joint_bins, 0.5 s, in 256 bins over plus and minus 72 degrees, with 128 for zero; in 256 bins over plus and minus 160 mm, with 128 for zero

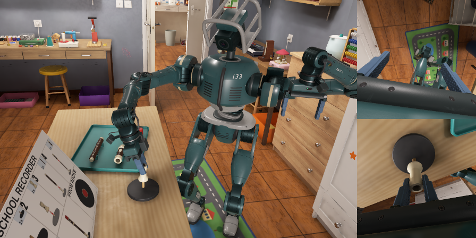R joints 95 17 -101 41 -62 86 -86, 613 -140 103, -10 29 -95, -95 -32 1, 26. L joints 151 75 -114 119 121 -113 63, 300 338 293, 0 0 -100, 27 -96 0, 110. Torso joints 256. Base. Camera 1323 271 718, -83 -33 -45, -39 92 4

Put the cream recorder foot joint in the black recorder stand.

126 128 128 128 127 126 127 1 128 128 128 128 128 128 128 255 128 128 128 128
